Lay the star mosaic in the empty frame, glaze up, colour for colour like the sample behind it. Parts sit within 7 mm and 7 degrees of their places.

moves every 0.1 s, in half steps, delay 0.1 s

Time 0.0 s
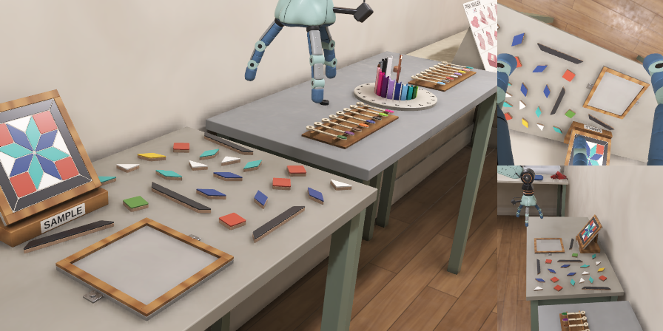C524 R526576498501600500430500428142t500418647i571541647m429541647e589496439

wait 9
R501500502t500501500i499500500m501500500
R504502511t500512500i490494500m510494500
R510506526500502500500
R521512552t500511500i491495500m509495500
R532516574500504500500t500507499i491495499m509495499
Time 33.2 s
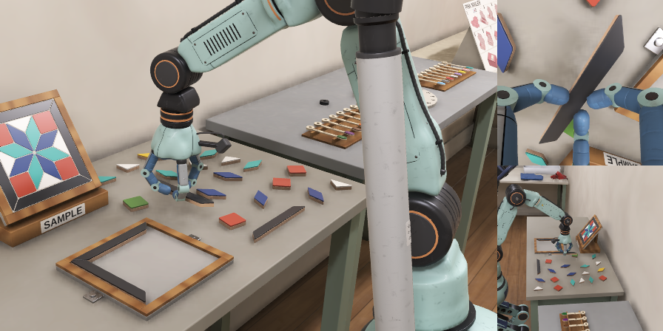C524 R474643517500600501438501421020t500479632i513509631m486509631e545536490

R511500402497496499500
R509502405498496501500
R510504411
R508510429497498499500
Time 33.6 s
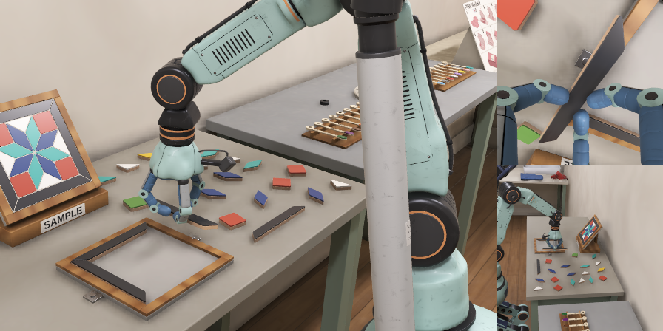C524 R477644496499600501440500420020t500478632i513509631m486509631e550534486

R505520451
R504520475
R501510491500498500500t500506496i499495498m500496499
hold
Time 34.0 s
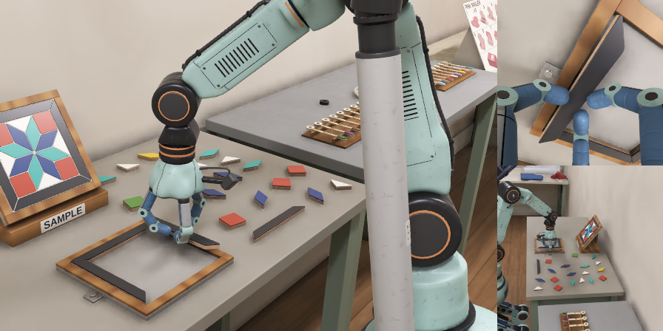C524 R478647489500600500441500419020t500479632i513509631m486509631e549534485

R500500500
hold
R502502499
R503506497501502504500
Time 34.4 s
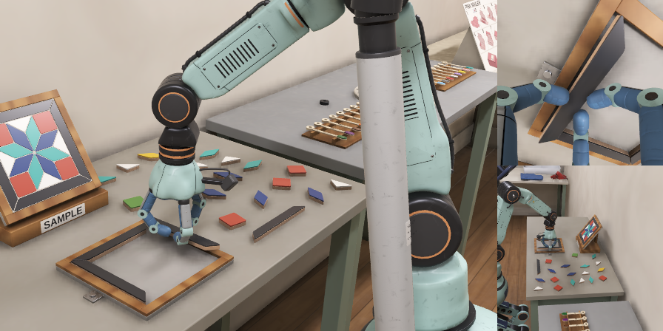C524 R478647489500600500442500419020t500479632i513509631m486509631e549534485

R501510497
R499514498
R500512500
R499506503
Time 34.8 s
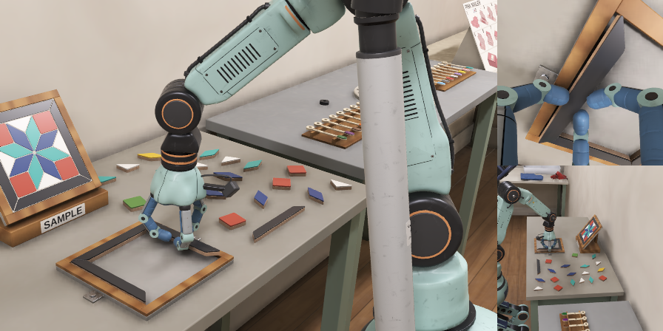C524 R478650489498600501441500419020t500479632i513509631m486509631e549534485

R497502503
hold
Rt500506497i499494499m499496500
hold
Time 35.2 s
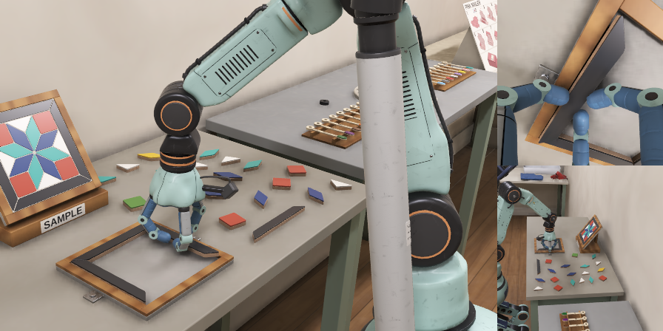C524 R478650489498600501441500419020t500479632i513509631m486509631e548535485

hold
Rt500503498i500497499m500498499
Rt500500499i500500499m501500500
Rt500498500i502501500m498501500
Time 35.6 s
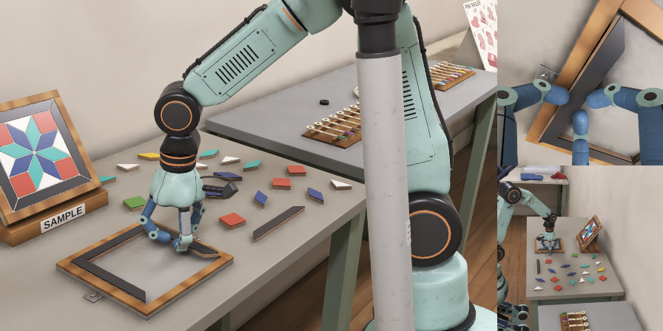C524 R478650489498600501441500419021t500478632i513509632m485509632e548535485

Rt500496500i504502500m496502500
Rt500493501i509504500m492504500
Rt500496500
Ri507503501
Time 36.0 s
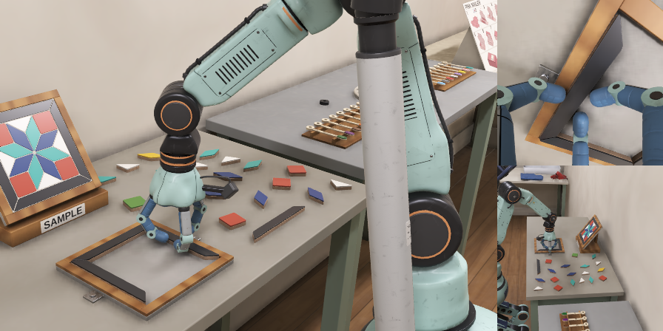C524 R478650489498600501441500419034t500472633i520512632m480512632e548535485

Rt500501500m497501501
hold
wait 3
R500496500
R500488500
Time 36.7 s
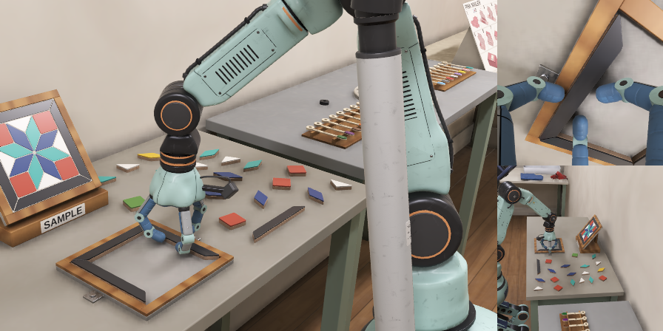C524 R478650489498600501441500419038t500473633i523514632m477513633e548535485

R508476504500498500500
R519466510500494500500
R539468524500488500500
R561484539499480498500
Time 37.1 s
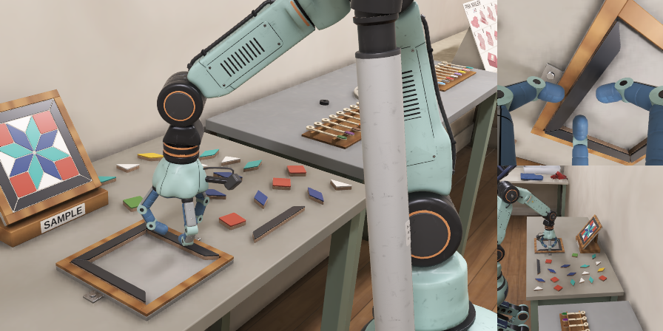C524 R480644491498600501444500417038t500473633i523514632m477513633e556532485

R581496551501472497500
R589500556501468497500
R594500559501468497500
R597500560501468497500
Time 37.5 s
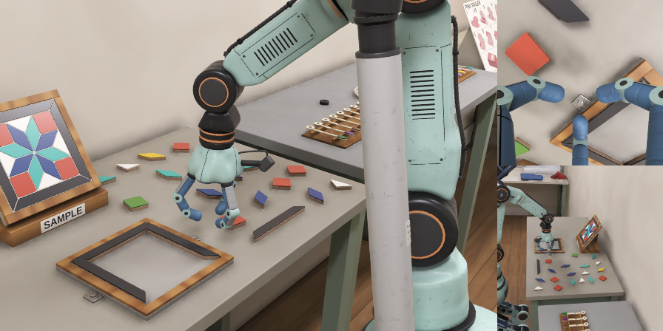C524 R498643502499600500462500407038t500473633i523514632m477513633e569530481

R593502560502468499500
R587506555502470499500
R570516544501476497500
R547532529501484497500
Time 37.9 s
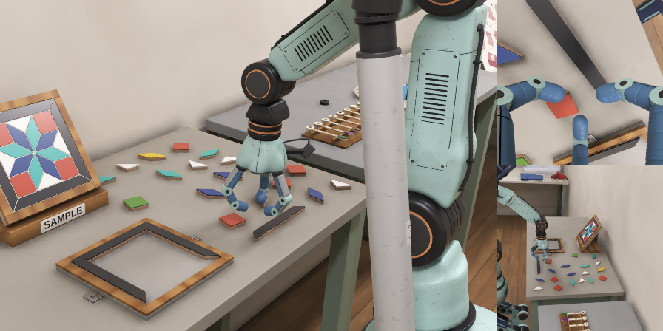C524 R519645515498600500486499401038t500473633i523514632m477513633e575529473

R526542518501492497500
R510542509
R501530502
R500514500
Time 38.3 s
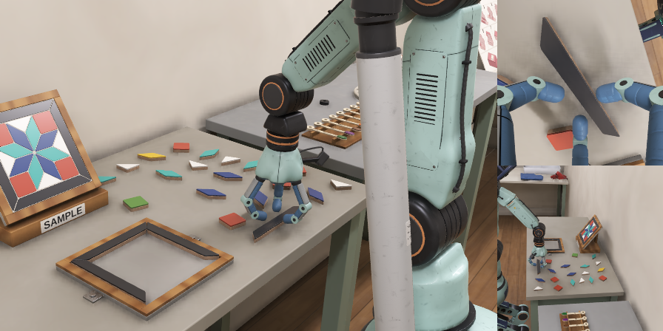C524 R522653518499600500489499401038t500473633i523514632m477513633e570530476

hold
hold
hold
R499500498t500506500i491494500m509495500
R499500496500498500500
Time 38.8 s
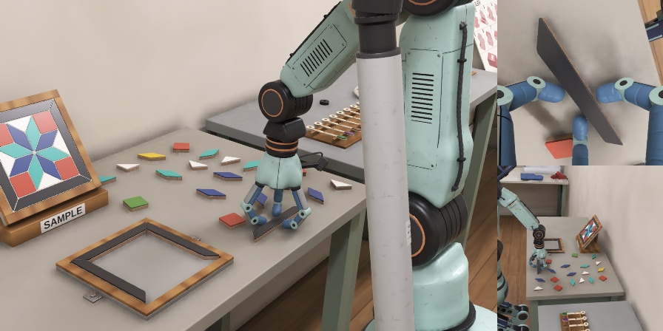C524 R522653518500600500489500401038t500473633i523514632m477513633e570530476

Ri494496500m505497500
Rt500503500i500500499m505497499
Rt500500499i497499498m503499498
Rt500502498i493497496m506497496
Rt500502497i491496495m507497495
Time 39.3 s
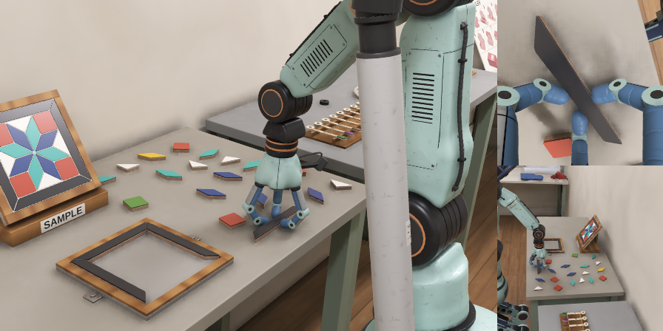C524 R522653517500600500490500400026t500478632i519510633m483509633e570530476

hold
hold
R500498500t500502499i493496496m505499497
R500490500
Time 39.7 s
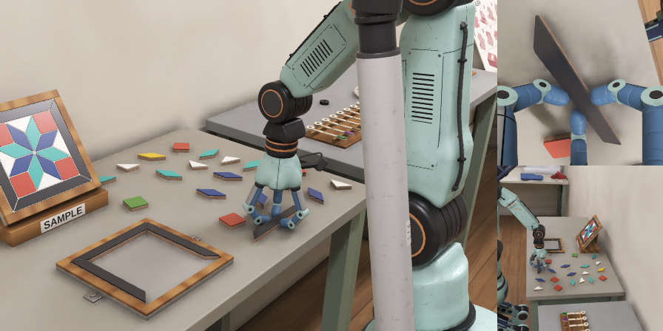C524 R522653517500600500490500400023t500479631i518510632m484506631e570530476

R499482496m505500497
R493470488
R482462475
R463462452m505501498
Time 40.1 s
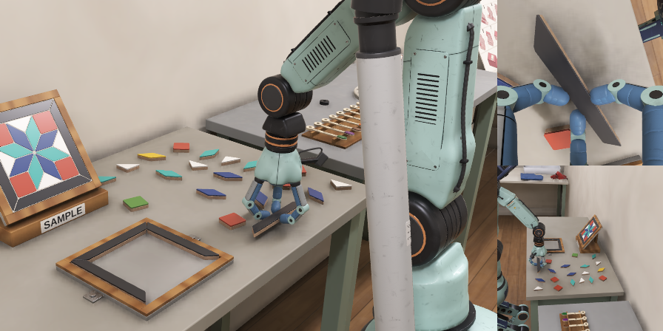C524 R521648515500600500490500401023t500479631i518510632m484506631e575529474

R445468433
R435482417
R431496411
R429502407
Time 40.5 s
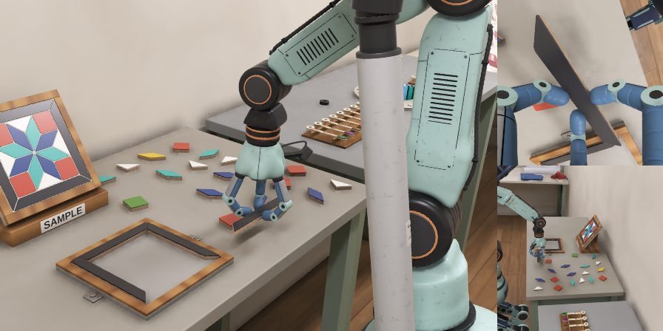C524 R509643500500600501490501400023t500479631i518510632m484506631e576530479

R427500406
R429500407
R429502407
R432504414
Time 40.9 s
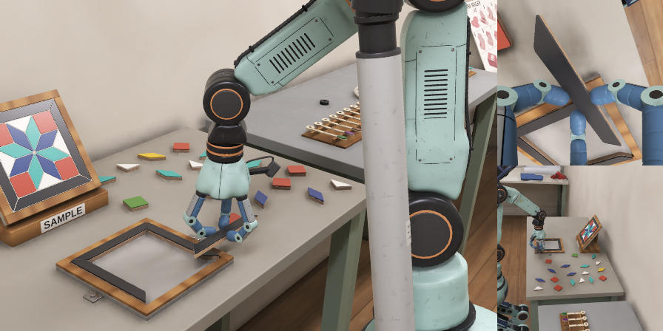C524 R494643480500600502490502400023t500479631i518510632m484506631e564531484

R439506422
R455516442
R474522465
R487516483
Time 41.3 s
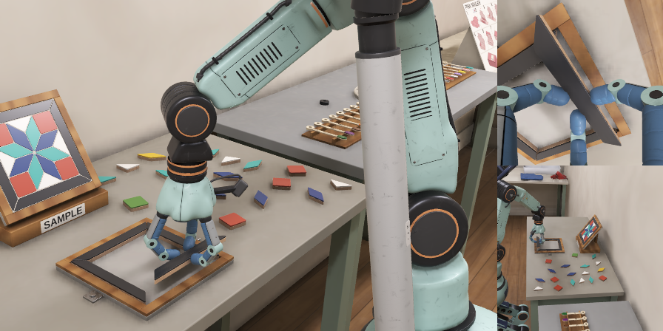C524 R483645465500600501490501400023t500479631i518510632m484506631e552533482

hold
Ri493496496
Rm506502498
R500502500
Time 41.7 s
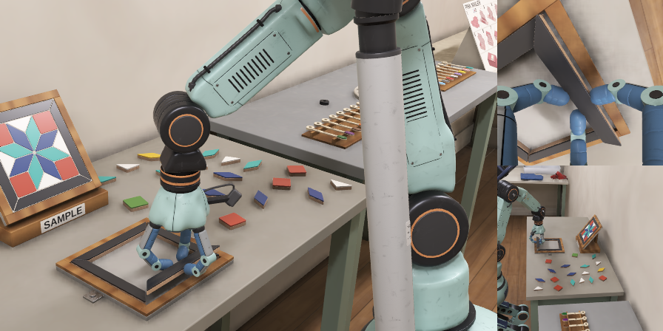C524 R482647464499600501490501400023t500479631i518510632m484506631e551533482

R500508500
R500514500m505499497
R498514501
R498512501
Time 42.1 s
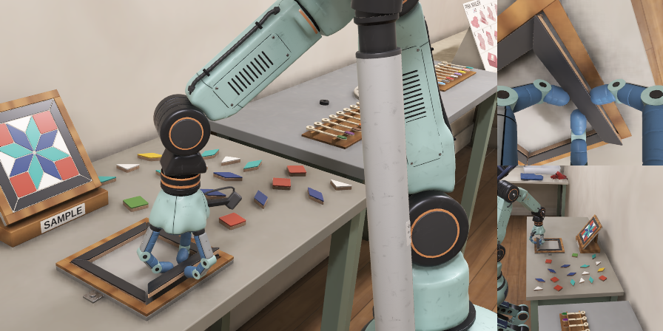C524 R482649464500600501490501400023t500479631i518510632m484506631e549534482

hold
R500502500m505500498
hold
hold
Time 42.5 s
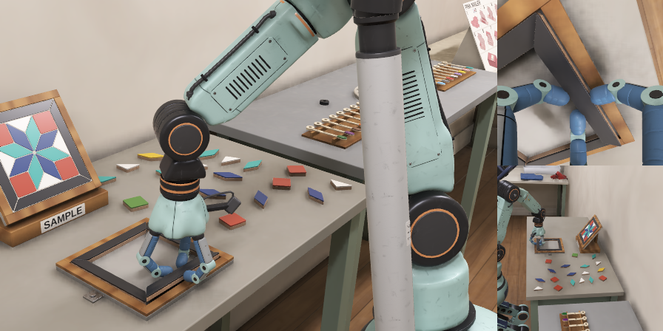C524 R482650464499600501490500400023t500479631i518509632m484506631e549534482

R500500500
hold
R502500499499500498500t500501499i494497497m504500498
Rt500500499i498499499m501500499
Rt500499500i501500500m499501500
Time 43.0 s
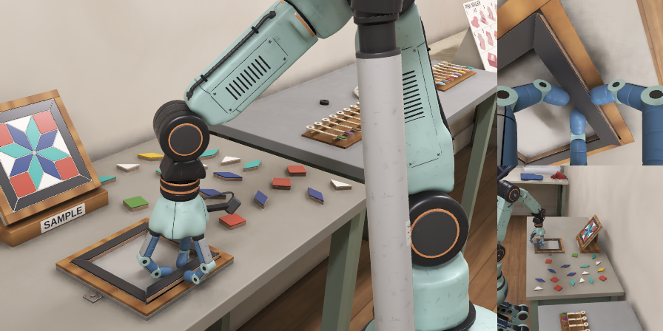C524 R482650464500600500490500400023t500479631i518510632m484506631e549534482

Rt500497500i503502500m497502500
Rt500495501i504503500m496503500
Rt500487504i511507501m487510502
Rt500491502i509506501m489509502
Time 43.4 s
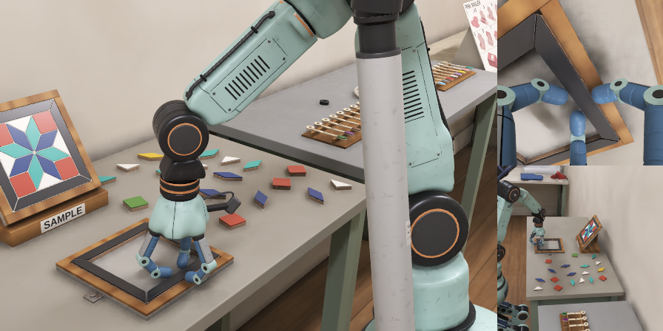C524 R482650464500600500490500400031t500475632i521512633m481508631e549534482

Ri506504501m492507502
Rt500499500
Ri501501501
R500500500
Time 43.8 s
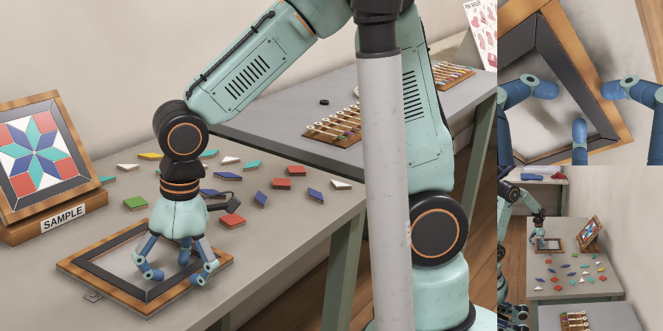C524 R482650464500600500490500400049t500467634i528516633m472516634e549534482

R500492500
R501484504i501501501
R507472514500502500500
R516466530500504500500
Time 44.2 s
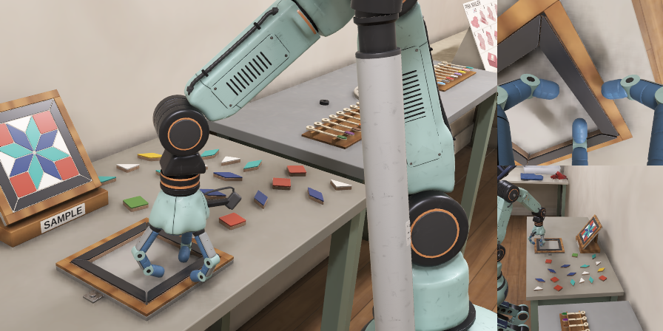C524 R482647465500600500490500401050t500467634i529517634m472516634e552533483

R528476558500508500500
R540492583500512500500i500500499
R550500599500514500500
R553500608502514499500
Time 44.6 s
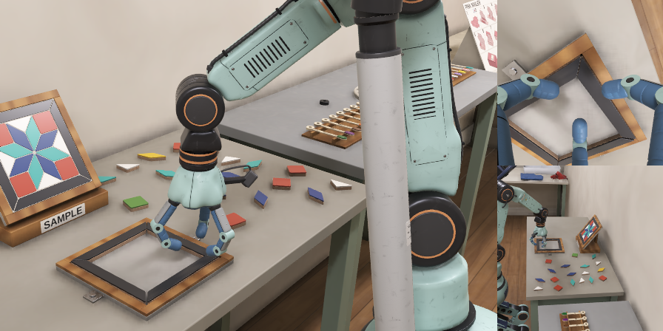C524 R492643485500600499480499402050t500467634i529517634m472516634e562531484

R554500612502516499500
R555500614502516499500
R556500616502516499500
R555500614504516499500
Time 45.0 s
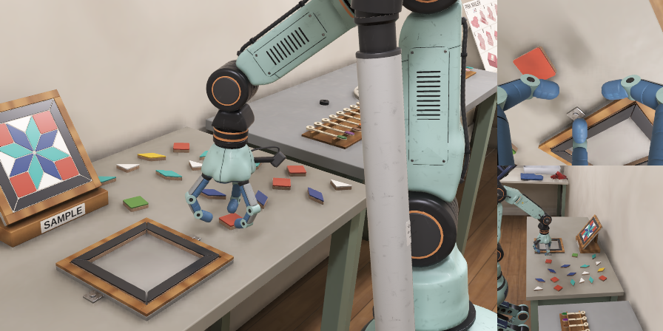C524 R502643506499600499470499405050t500467634i529517633m472516634e568530481

R555500614504516499500
R555500614502516499500
R555500614502516499500
R556500616504516499500
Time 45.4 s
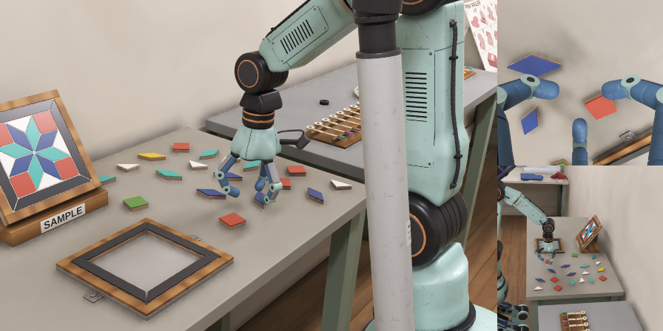C524 R515643534499600499458499409050t500467634i529517633m472516634e564530480

R556502616504516499500
R556502616501516497500
R556500616501516497500
R554500612502514499500
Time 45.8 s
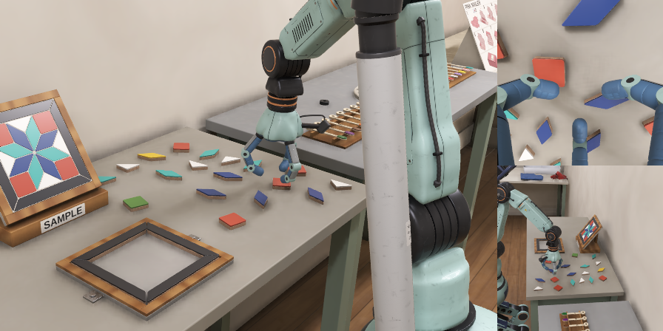C524 R526643556499600499448499414050t500467634i529517633m472516634e558533490

R552504606504514499500
R547512598504514499500
R533526571502510499500
R520538544502506499500
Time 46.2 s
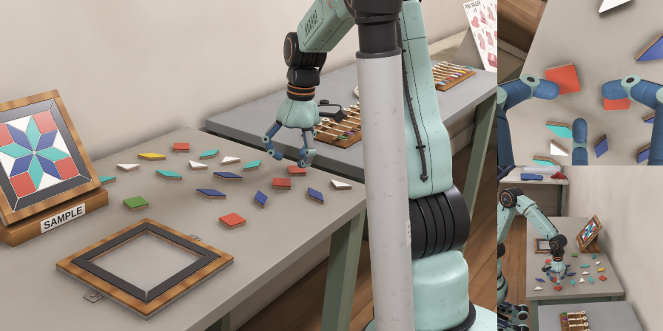C524 R536647577499600500440499420050t500467634i529517633m472516634e555537504

R510542522
R502538506
R500522500
hold
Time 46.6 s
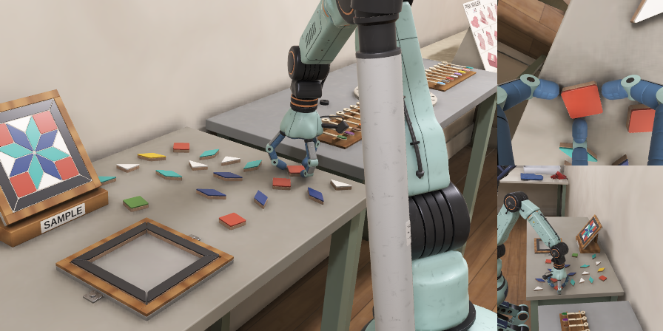C524 R537653578500600500440500420050t500467634i529517633m472516634e554540509

R500500500
hold
Rt500505499i495497499m504498499
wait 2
Rt500497500i500500499
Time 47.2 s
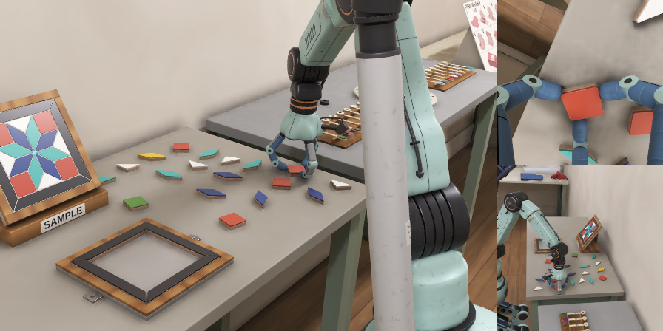C524 R537653578500600501440500420043t500471633i526515633m474515633e554540509

Rt500499500i497498499m503498499
Rt500502499i494497497m506497497
Ri493496497m507496497
Rt500504498i493496497
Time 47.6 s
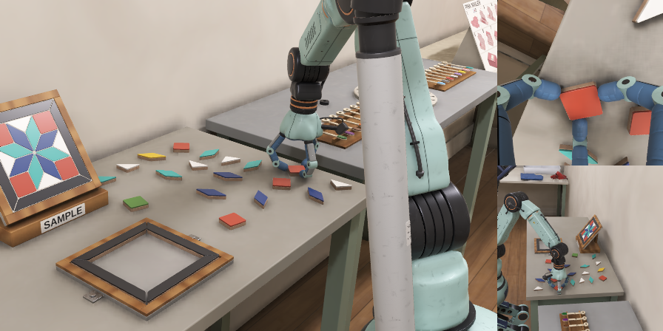C524 R537653578500600501440500420042t500469633i524514632m476514632e554540509

Rt500504497
R500492500
R499482498
R493470488500502500500
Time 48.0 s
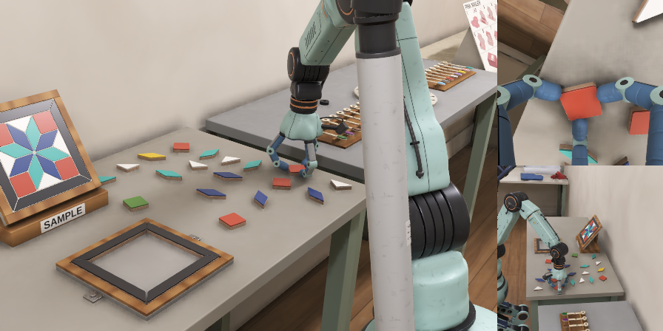C524 R537652578500600501440500420041t500470632i524514632m476513632e554539508

R483462472500506500500
R470462447498512501500
R457470424498516501500
R448482411500520500500
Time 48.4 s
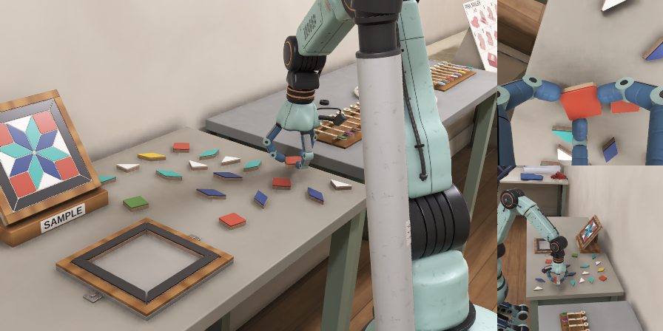C524 R532645570499600500435500424041t500470632i524514632m476513632e556535497

R443494404498522501500
R440500401498522501500
R440502401498522501500
R441500398498522501500
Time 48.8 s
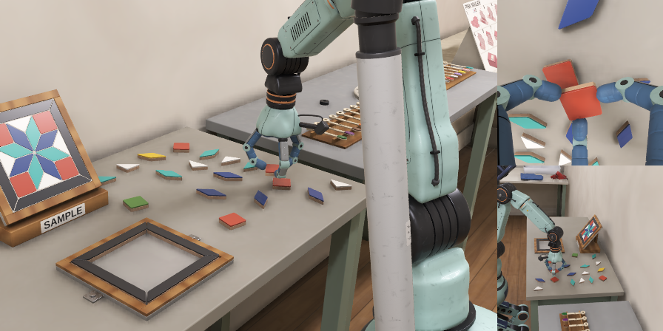C524 R518643546500600501422501437041t500470632i524514632m476513632e559532486

R442500400498522501500
R442500400496522501500
R442502400496522501500
R439502399498520501500
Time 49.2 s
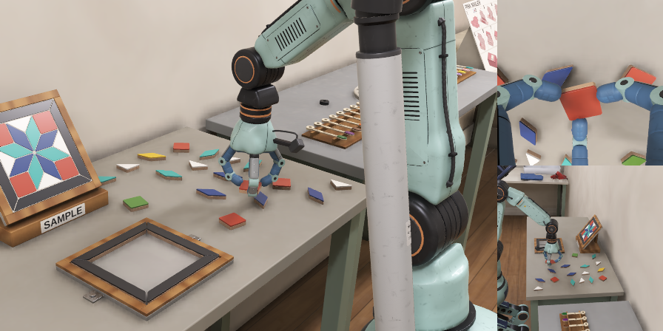C524 R505643524500600501413501451041t500470632i524514632m476513632e564531482

R439502399498520501500
R439500399496522501500
R440500401496522501500
R440502401496522501500
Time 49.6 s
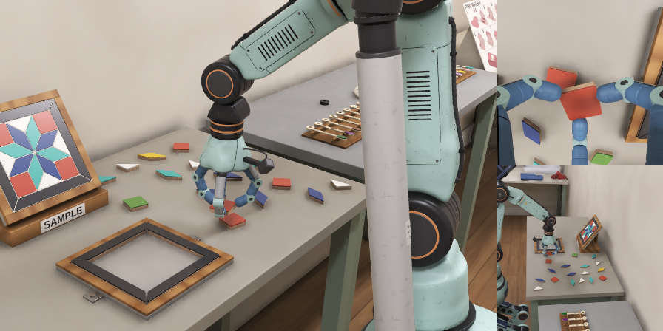C524 R494643505500600501407501464041t500470632i524514632m476513632e562531484

R441502398496522501500
R443504404498520501500
R450508416498518501500
R463520439498514501500
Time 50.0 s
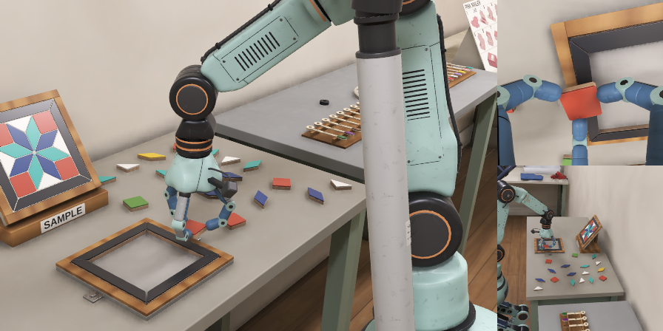C524 R482643484500600501402501479041t500470632i524514632m476513632e554533484

R475530462498508501500t500503499i495496497m506496497
R489530481498504501500
R496524495
R500516500
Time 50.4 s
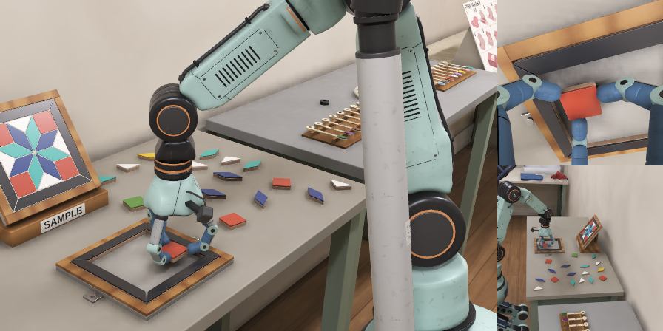C524 R478650477500600501401500484041t500469632i524513632m476513632e547535484

R501510502
R500506500
R500502500
hold
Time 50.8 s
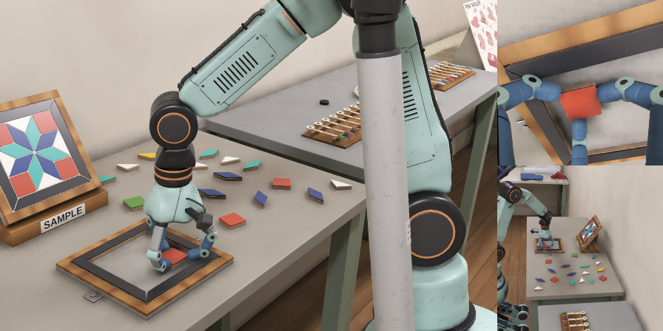C524 R478651477500600500401500484041t500469632i524513632m476513632e547535484

hold
Rt500502500i497498499m503498499
Rt500499500i499500500m501500500
Rt500498502i502501500m498501500
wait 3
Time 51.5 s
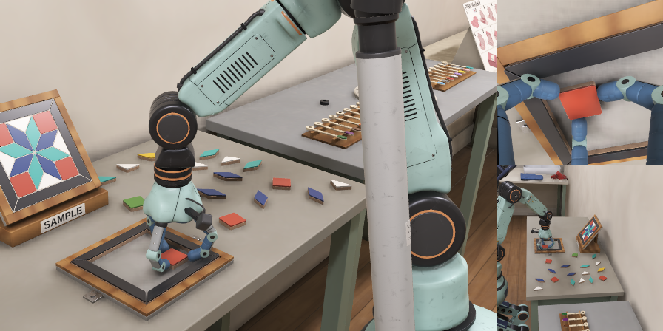C524 R478651477500600500401501484044t500468634i526514632m475514632e547535484

R503498501502500493500
R506492500502500478500
R513492501502498476500t500502498
R527496503501498487500t500502498i502501500m498502500
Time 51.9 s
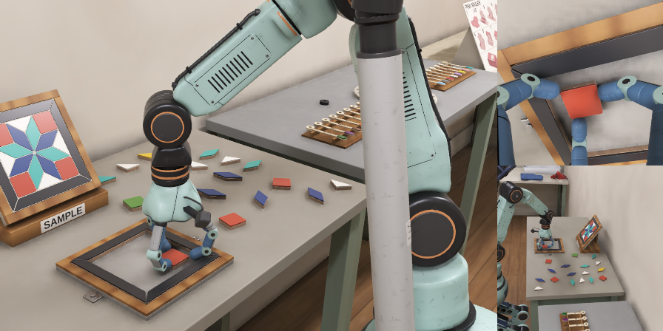C524 R479650477511599502402511484045t500467634i526514632m474514632e543536483

R534498505t500501498
R534500505i501501501
R523500504
R511500502
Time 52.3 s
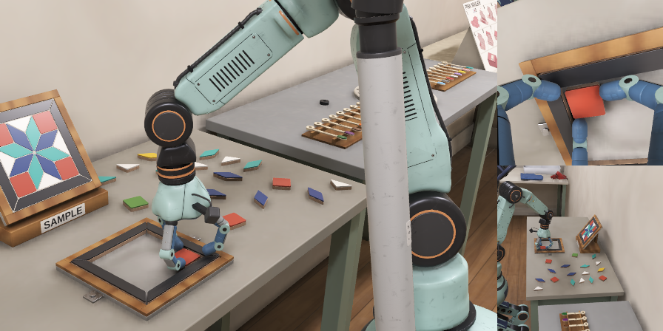C524 R486649478514599502402514484047t500469632i528515633m473516632e547535484

R507500502
Ri501500500
R500498500
R497494499
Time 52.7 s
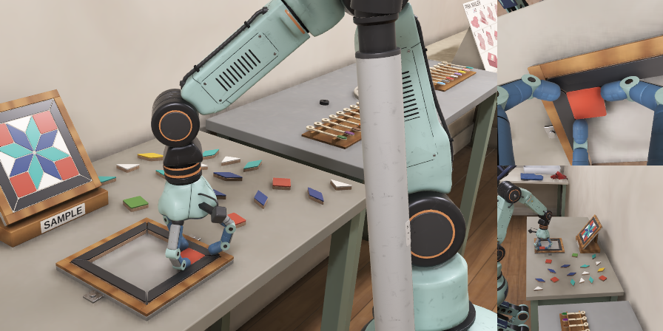C524 R487649478514599502402514484048t500469632i527517633m473517632e548535484

R497492499i501498500m500499501
Ri500499500
hold
Rt500499501
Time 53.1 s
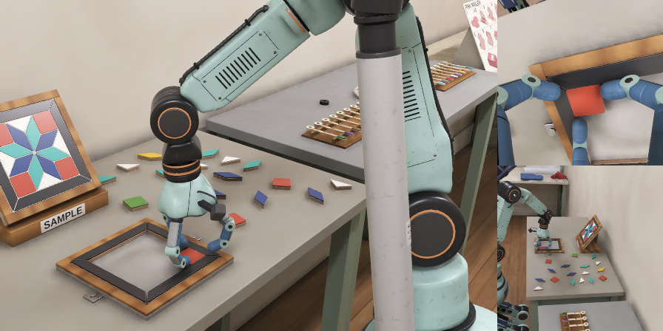C524 R487648478514599502402514484048t500468633i528516633m472516633e548534484

Ri500501500
R500496500t500499502i501501501m499501501
R500488500499500503500t500499501
R503480507500500504500
R509476518
R521480539499500503500
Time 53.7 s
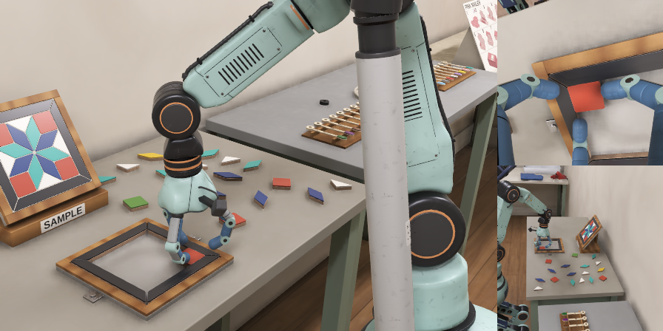C524 R487645479512599502402512484050t500467634i528516634m472516634e552533484

R533490567500498504500
R543498587500498504500
R549500597501498504500
R550500601501498504500
